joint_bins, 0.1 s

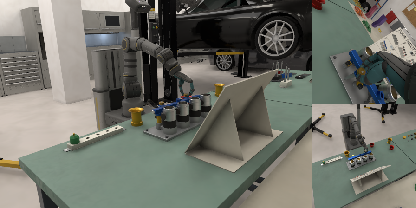R joints 28 -10 22 115 27 44 -40, 450 30 122, -2 -1 -100, 94 35 -2, 18, tips 12 24 104, 18 54 105, 4 54 105. Torso joints 430. Base. Camera 1188 -921 419, -68 68 -28, 71 70 -4

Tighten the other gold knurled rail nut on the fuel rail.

161 118 166 124 106 135 190 9 128 128 128 128 128 128 128 128 128 128 128 128 128
